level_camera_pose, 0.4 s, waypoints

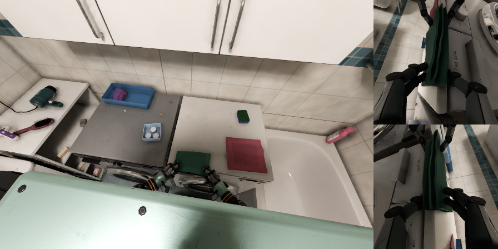R 102 782 188, -58 21 79, 4 -96 29, 29, tips 0 -24 145, 12 22 147, -12 23 147. L -50 781 213, 78 20 60, -4 96 -28, 29, tips 0 24 145, 12 -23 147, -12 -23 147. Base. Head 9 57. Camera 1641, 0 84 54, 100 0 0
R526695297442521579504404529029t500500500i500500500m500500500 L488695303578520560496596472029t500500500i500500500m500500500 B500500500 E500500

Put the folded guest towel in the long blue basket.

R525695297442521579504404529015t500508500i500492500m500492500 L487695303577521560496596472005t500492500i500508500m500509500 E499500
